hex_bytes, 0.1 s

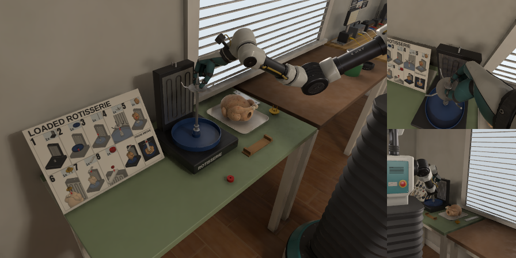R 25 486 944, -38 87 -32, -66 0 75, 8, tips 15 30 124, 16 60 126, 7 45 63, -10 43 56, -22 42 51. Base. Camera 1609, 1 60 80, 100 -1 0

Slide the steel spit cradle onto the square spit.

7A97FF899800800800FFF800800800800800800800800800800800800800800800800800800
